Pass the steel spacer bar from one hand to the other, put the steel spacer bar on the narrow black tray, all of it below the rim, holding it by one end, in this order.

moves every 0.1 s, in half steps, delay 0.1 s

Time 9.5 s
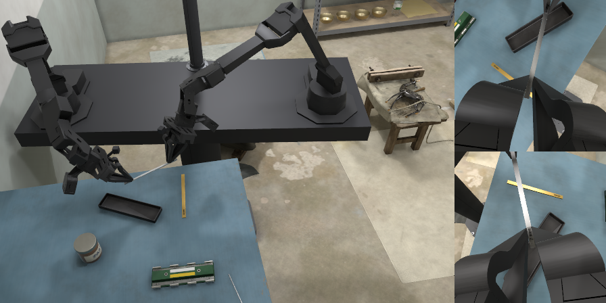C545 R420702425555583508550475417006 L448700440469586459451523584006

R501492498499502498500 L490474499496502505540
R497492495500504500500 L495464505496502505540
R493490494500510500500 L503452513496502505514
R484486489502518501500 L526428528
R475482487504528501500 L550404545496502505500
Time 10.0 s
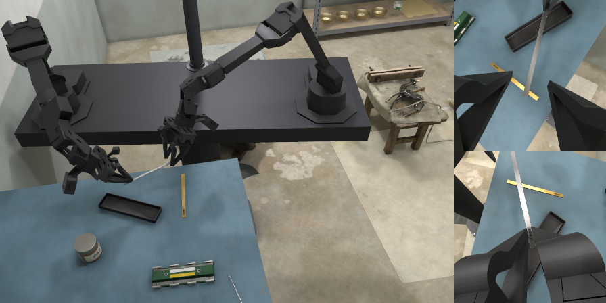C545 R419703425555583508547478414006 L449699441470587460451523584050

R464476482505538504500 L574392556496504505500
R456468478507548504500 L591402562
R453468477507556504500 L598424560
R453474477509562505500 L593444555496504505500
R456484478509566505500 L573458543
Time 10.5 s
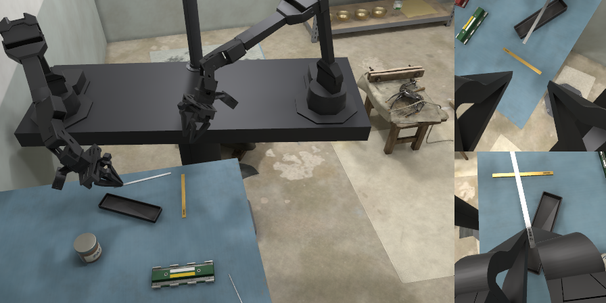C545 R411705422551586499516489402006 L466687452470587460453523585050

R462496479510566503500 L552468531
R470508481510564503500 L530474519
R476520483508558502500 L512476509498502506500
R483522485504544501500
R493522488500528500500 L499474502
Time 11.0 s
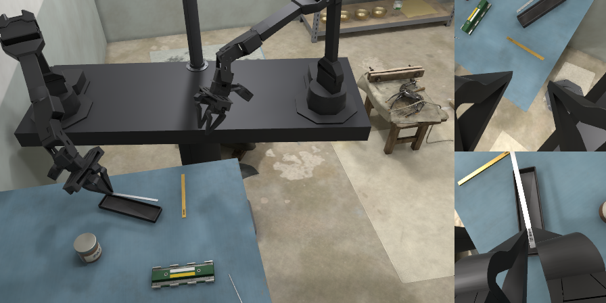C545 R404710419545588487473500404006 L473686456469587461454522586050

R500516492
R503510497
hold
hold
hold
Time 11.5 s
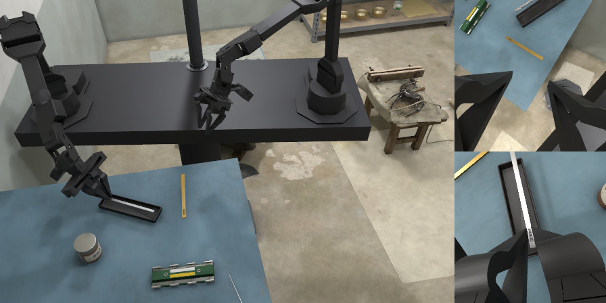C545 R404713419544589484468499405006 L472686457469587461454522586050

R496504505501500498500
R491516510
R487530511
R486538506
R491534502
R496524499
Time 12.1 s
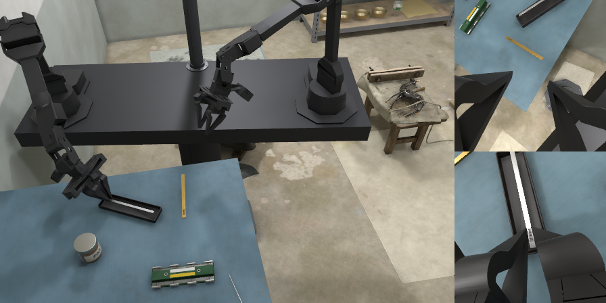C545 R402719421544589486469500405006 L473686457469587461454522586050

hold
R501502498500500500500
hold
hold
R501488496498500499511
R502474492494500498500
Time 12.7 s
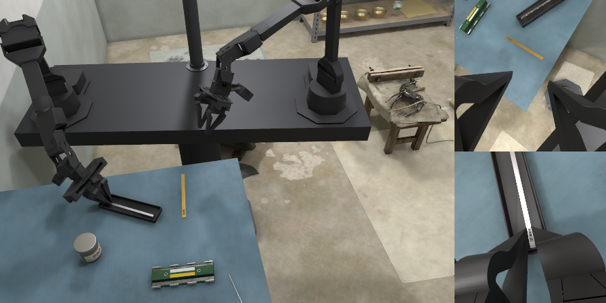C545 R402721421544588485468500405006 L473686457469587461454522586050

R505460491493498496500
R505442489489498495500
R503410488485498494500
R497380489486500492500
R480360499491500495500
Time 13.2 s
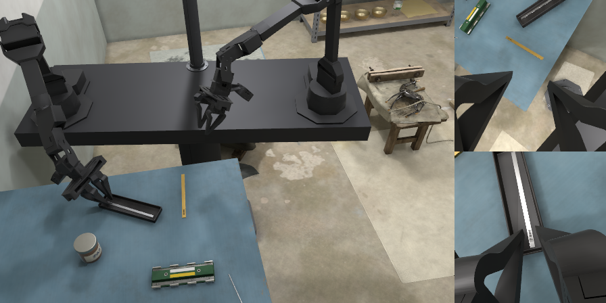C545 R402716420546587483469498405017 L473686457469587461454522586050

R465352507498500499500
R458366511501500502500
R460390510503500503500
R471424507
hold
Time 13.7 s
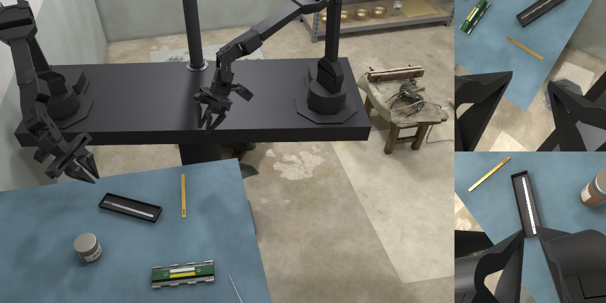C545 R396698423545588486468501405017 L473686457469587461454522586050

hold
R500464492492500498500
hold
hold
hold
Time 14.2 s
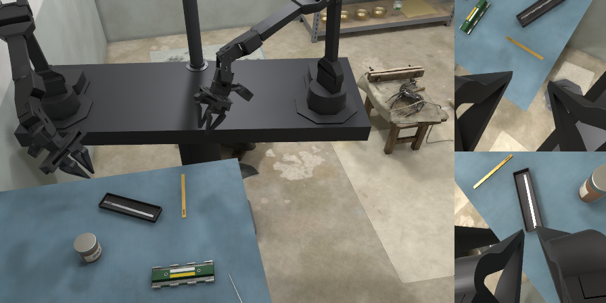C545 R394695424543589489469503405017 L473686457469587461454522586050

hold
hold
hold
hold
hold
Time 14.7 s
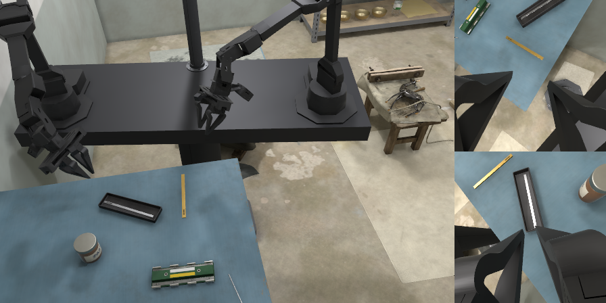C545 R394695424543589489469503405017 L473686457469587461454522586050

done
